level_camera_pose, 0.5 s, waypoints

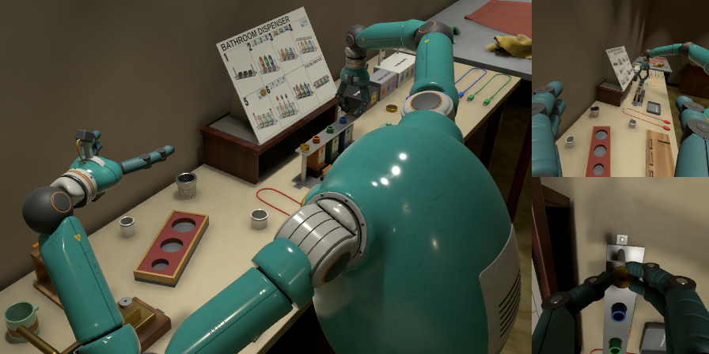R 273 839 1688, 1 100 1, 88 -1 -48, 14, tips 0 -16 144, 12 14 146, -12 16 146. L -245 547 948, 33 7 94, 94 -5 -33, 126, tips 0 75 145, 12 -74 147, -12 -74 147. Base. Camera 969, 0 54 84, 100 0 0
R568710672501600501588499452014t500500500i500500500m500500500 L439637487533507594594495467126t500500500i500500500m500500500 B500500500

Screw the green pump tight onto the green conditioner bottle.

R569710672501600501490501400000t500523488i500484493m500481492
